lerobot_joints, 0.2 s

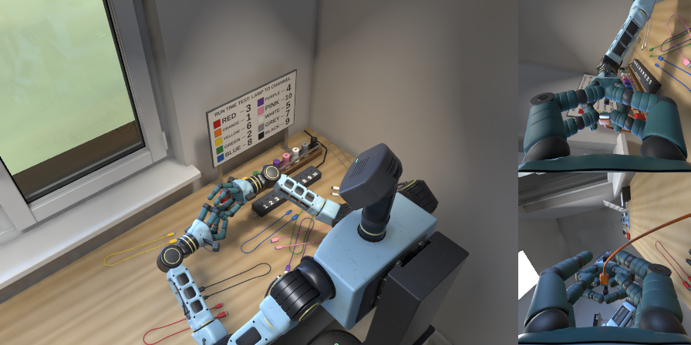R joints 34 -10 -22 78 86 -64 125, 513 167 254, 3 100 3, -18 4 -98, 30, tips 19 -23 131, 19 23 131, -19 24 131, -19 -23 132. L joints 10 37 6 107 121 -77 -52, 455 173 267, 17 -99 -3, -18 0 -98, 0, tips 19 7 108, 19 -7 108, -19 -14 108, -19 14 109. Torso joints 677. Base. Camera -286 624 1294, 56 -44 -70, -64 -77 -2
{"right_j1.pos": 33.6, "right_j2.pos": -9.8, "right_j3.pos": -22.3, "right_j4.pos": 78.1, "right_j5.pos": 85.6, "right_j6.pos": -63.9, "right_j7.pos": 124.8, "right_grip.pos": 27, "right_thumb_x.pos": 18.6, "right_thumb_y.pos": -23.3, "right_thumb_z.pos": 131.0, "right_index_x.pos": 18.6, "right_index_y.pos": 23.2, "right_index_z.pos": 131.1, "right_middle_x.pos": -18.6, "right_middle_y.pos": 23.7, "right_middle_z.pos": 131.1, "right_ring_x.pos": -18.6, "right_ring_y.pos": -23.0, "right_ring_z.pos": 131.5, "left_j1.pos": 9.8, "left_j2.pos": 36.7, "left_j3.pos": 5.9, "left_j4.pos": 107.3, "left_j5.pos": 120.9, "left_j6.pos": -76.6, "left_j7.pos": -51.9, "left_grip.pos": 0, "left_thumb_x.pos": 18.6, "left_thumb_y.pos": 7.4, "left_thumb_z.pos": 108.5, "left_index_x.pos": 18.6, "left_index_y.pos": -7.2, "left_index_z.pos": 108.0, "left_middle_x.pos": -18.6, "left_middle_y.pos": -14.1, "left_middle_z.pos": 108.5, "left_ring_x.pos": -18.6, "left_ring_y.pos": 14.4, "left_ring_z.pos": 108.8, "t1.pos": 676.8, "forward.pos": 0.0, "left.pos": 0.0, "turn_left.pos": 0.0}

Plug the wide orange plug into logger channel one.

{"right_j1.pos": 34.4, "right_j2.pos": -11.1, "right_j3.pos": -23.0, "right_j4.pos": 76.5, "right_j5.pos": 84.9, "right_j6.pos": -62.8, "right_j7.pos": 124.5, "right_grip.pos": 27, "right_thumb_x.pos": 18.6, "right_thumb_y.pos": -23.3, "right_thumb_z.pos": 131.0, "right_index_x.pos": 18.6, "right_index_y.pos": 23.3, "right_index_z.pos": 131.0, "right_middle_x.pos": -18.6, "right_middle_y.pos": 23.7, "right_middle_z.pos": 131.1, "right_ring_x.pos": -18.6, "right_ring_y.pos": -23.1, "right_ring_z.pos": 131.5, "left_j1.pos": 9.8, "left_j2.pos": 36.7, "left_j3.pos": 5.9, "left_j4.pos": 107.3, "left_j5.pos": 120.9, "left_j6.pos": -76.5, "left_j7.pos": -51.9, "left_grip.pos": 0, "left_thumb_x.pos": 18.6, "left_thumb_y.pos": 4.4, "left_thumb_z.pos": 106.0, "left_index_x.pos": 18.6, "left_index_y.pos": -2.6, "left_index_z.pos": 105.0, "left_middle_x.pos": -18.6, "left_middle_y.pos": -8.6, "left_middle_z.pos": 104.5, "left_ring_x.pos": -18.6, "left_ring_y.pos": 7.9, "left_ring_z.pos": 104.8, "t1.pos": 676.8, "forward.pos": 0.1, "left.pos": 0.1, "turn_left.pos": 0.0}
